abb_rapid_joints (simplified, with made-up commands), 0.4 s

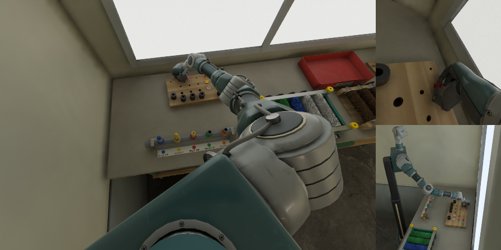R joints 38 33 -33 42 71 -40 -41, 645 -348 30, 1 -1 -100, 94 34 1, 2, tips 17 33 106, 19 57 108, 6 43 74, -10 40 65, -21 39 59. Torso joints 906. Base. Head -34 66. Camera 103 -39 754, 33 -23 -91, -57 -82 0
MoveAbsJ [37.8,33.5,-32.9,41.8,71.2,-40.2,-41.1], v10, fine, tool0;
g_MoveTo 2.3;
Set_thumb [17.5,32.7,106.0];
Set_index [18.6,56.8,107.7];
Set_middle [6.5,43.3,73.9];
Set_ring [-10.1,39.9,65.3];
Set_little [-21.4,39.0,59.0];
Set_torso [906.5];
Set_base [0.0,0.0,0.0];
Set_head [-34.5,65.9];

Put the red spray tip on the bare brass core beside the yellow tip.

MoveAbsJ [36.8,37.5,-33.3,50.7,68.2,-43.4,-33.3], v100, fine, tool0;
g_MoveTo 0.0;
Set_thumb [18.4,36.7,105.0];
Set_index [19.6,52.8,106.7];
Set_middle [6.5,43.3,68.6];
Set_ring [-10.1,40.2,61.1];
Set_little [-20.4,39.0,56.0];
Set_base [-0.2,0.0,0.0];
